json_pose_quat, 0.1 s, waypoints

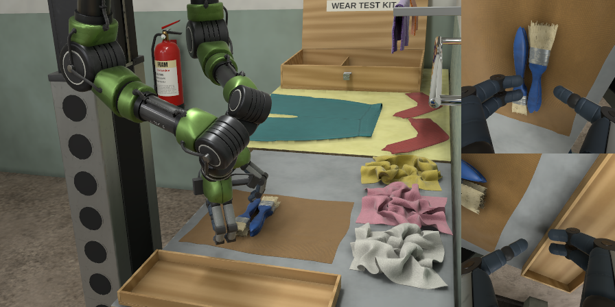R 256 -232 862, 0 0 -100, 56 -83 0, 28, tips 0 -23 129, 12 22 131, -12 22 131. L 241 -39 853, 19 0 -98, -98 -3 -19, 42, tips 0 30 129, 12 -29 131, -12 -28 130. Base. Camera 628 -1185 1405, -32 89 -34, 95 32 -5
{"right": {"position": [0.256, -0.232, 0.862], "rotation": [0.001, -0.956, -0.294, -0.003], "gripper": 0.028, "thumb": [0.000, -0.023, 0.129], "index": [0.012, 0.022, 0.131], "middle": [-0.012, 0.022, 0.131]}, "left": {"position": [0.241, -0.039, 0.853], "rotation": [0.065, -0.715, 0.693, -0.068], "gripper": 0.042, "thumb": [0.000, 0.030, 0.129], "index": [0.012, -0.029, 0.131], "middle": [-0.012, -0.028, 0.130]}, "base": [0.000, 0.000, 0.000]}

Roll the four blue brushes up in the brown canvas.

{"right": {"position": [0.222, -0.214, 0.862], "rotation": [0.002, -0.906, -0.423, 0.002], "gripper": 0.027}, "left": {"position": [0.229, -0.001, 0.860], "rotation": [0.047, -0.710, 0.702, -0.045], "gripper": 0.041, "index": [0.012, -0.029, 0.130]}}
